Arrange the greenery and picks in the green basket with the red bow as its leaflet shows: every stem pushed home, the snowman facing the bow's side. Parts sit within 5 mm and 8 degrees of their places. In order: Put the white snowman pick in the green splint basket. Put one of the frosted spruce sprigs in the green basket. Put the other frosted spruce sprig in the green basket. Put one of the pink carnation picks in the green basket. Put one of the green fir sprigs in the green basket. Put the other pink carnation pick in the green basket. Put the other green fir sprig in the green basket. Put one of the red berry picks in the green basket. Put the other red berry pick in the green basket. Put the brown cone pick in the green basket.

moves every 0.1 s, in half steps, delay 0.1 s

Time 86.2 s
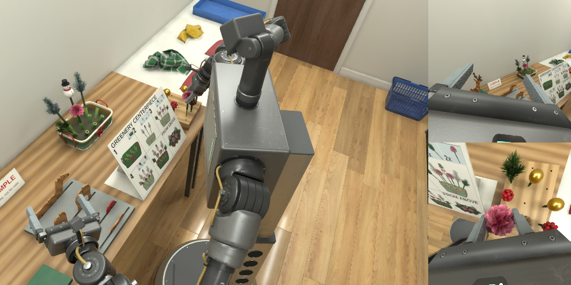C546 R502774582453588495490500599053e585677585 L431694373437507577575530559110e517730303

R461410513498506503500
R441406517496508505500
R427410519498512506500
R413422518498512506500e450480525
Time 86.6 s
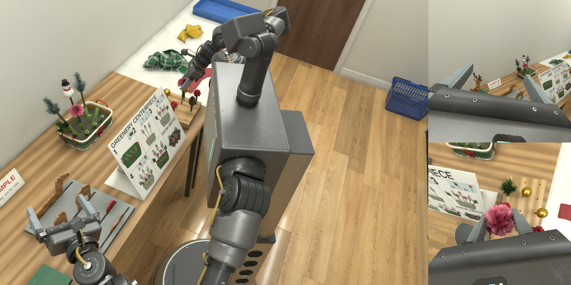C546 R492754585451587497495501600053e581665587 L431694373437507577575530559110e518730303

R403432518498514506500e436494530
R392446513496514505500e421504537
R388460505496514505500
R382480496498512506500
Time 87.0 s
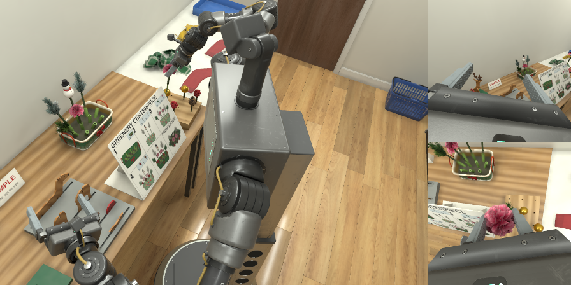C546 R475744587448585499503503600053e572664591 L431694373437507577575530559110e517730303

R382496489498512506500
R384512480498512506500
R388522473498512503500
R391530470498512503500
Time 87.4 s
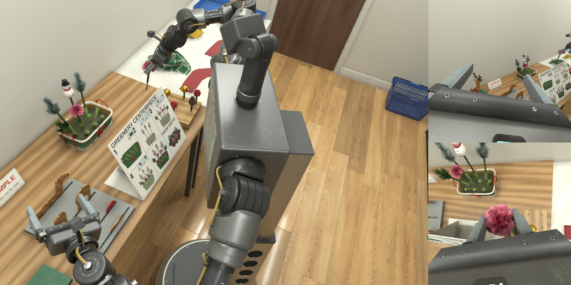C546 R450744584445584502512505599053e545669599 L431694373437507577575530559110e517730303

R390534467499512502500
R393538467498512499500
R394540465498512499500
R396538467497512498500
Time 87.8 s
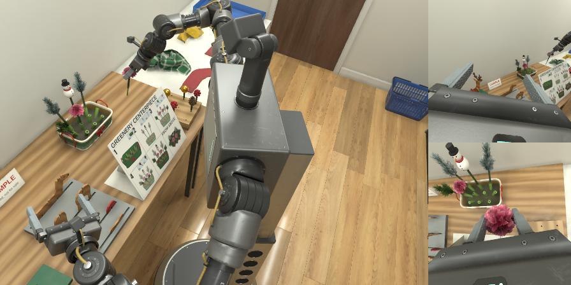C546 R429751578446584505520507598053e521676599 L431694373437507577575530559110e517730303

R396538467497512498500e380530472
R395536468496512495500
R395536468496512495500
R398540470497514493500
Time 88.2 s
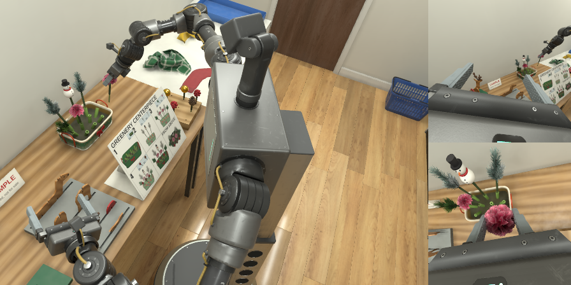C546 R411758573448585506527509596053e504680594 L431694373437507577575530559110e517730303

R402544471497514493500
R419546476496512495500
R441546482498508496500
R469538492
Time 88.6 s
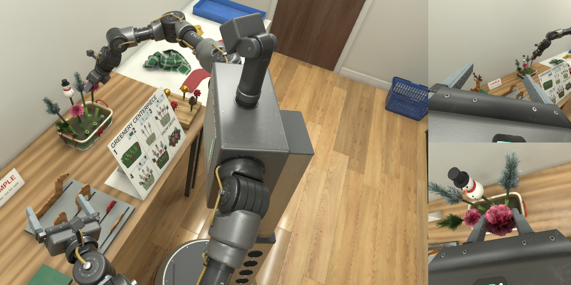C546 R392768567453588508535510593053e480687582 L430694373437507577575530559110e517730303

R485528497500502500500
R497516500
hold
hold
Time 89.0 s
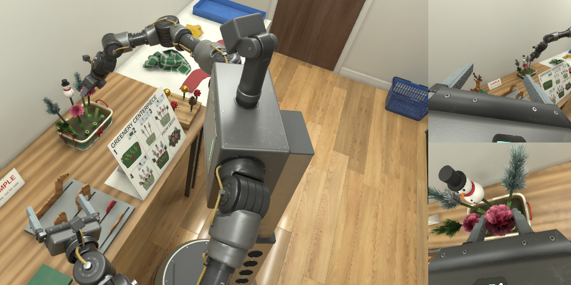C546 R390772567453588509536510593053e478690580 L431694373437507577575530559110e517730303

hold
R500500500
R500504500
R501510498
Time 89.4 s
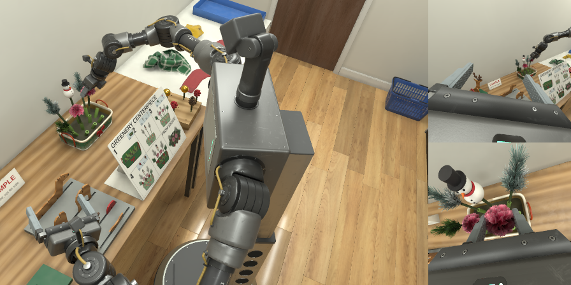C546 R390772567453588509536510593053e478690580 L431694373437507577575530559110e517730303

R501512498
R501512498
R500512500
R501512498
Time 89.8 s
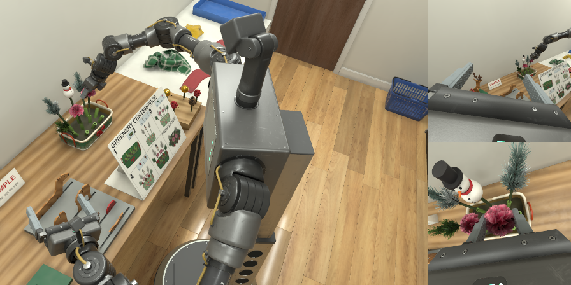C546 R390774566453588508536510593053e478690579 L431694373437507577575530559110e517730303

R500510500
R500510500
R498512499
R501512498
